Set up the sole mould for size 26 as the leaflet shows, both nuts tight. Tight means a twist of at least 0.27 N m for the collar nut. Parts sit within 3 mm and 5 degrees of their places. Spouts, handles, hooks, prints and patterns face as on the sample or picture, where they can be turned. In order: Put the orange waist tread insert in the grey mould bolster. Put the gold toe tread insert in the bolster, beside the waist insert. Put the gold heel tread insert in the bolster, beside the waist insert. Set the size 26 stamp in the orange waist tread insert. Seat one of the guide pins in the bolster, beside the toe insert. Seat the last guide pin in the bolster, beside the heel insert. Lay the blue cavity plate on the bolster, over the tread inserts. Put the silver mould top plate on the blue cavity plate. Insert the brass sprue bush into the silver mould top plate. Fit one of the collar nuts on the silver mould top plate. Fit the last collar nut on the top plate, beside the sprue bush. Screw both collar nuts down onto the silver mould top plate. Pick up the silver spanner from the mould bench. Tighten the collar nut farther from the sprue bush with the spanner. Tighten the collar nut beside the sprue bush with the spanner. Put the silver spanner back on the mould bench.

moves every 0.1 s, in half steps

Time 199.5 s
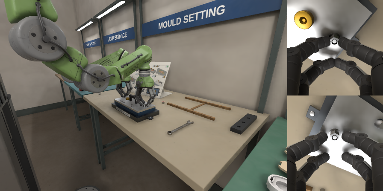C517 R496564427500600500404500527020t518482647i518518646m482518646r482483646e449518369 L463563472499600500410499543008t518511645i518487646m482494643r482505643e396521437

R480498500500378500500 L511498487500618498500i500522489r500487493
R480498496500378498500 L508498483500618500500t501489495i500521490m500513494
R479500492500380500500 L504498482500616500500i500520490m500512494r500488494
R481498488500380500500 L500498484500592500500t500494498i500511496m500506497r500494497
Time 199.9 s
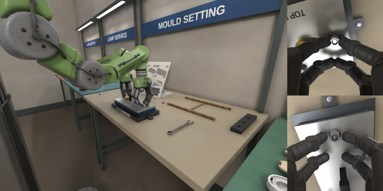C517 R493564427500600499417500444020t518482647i518518646m482518646r482483646e447515367 L465563469500600500471500596008t518511645i518487646m482494643r482505643e397519437

R485498485500380500500 L497498490500546500500t499500500i500500501m500501500r500499500
R488498483500378500500 Lt500501500i500499500m500499500r500501500
R492498483500378500500 Li500498500m500499500r500501500
R496500480500378500500 L494500503500474500500t500501499i500498499m500498499r500502499
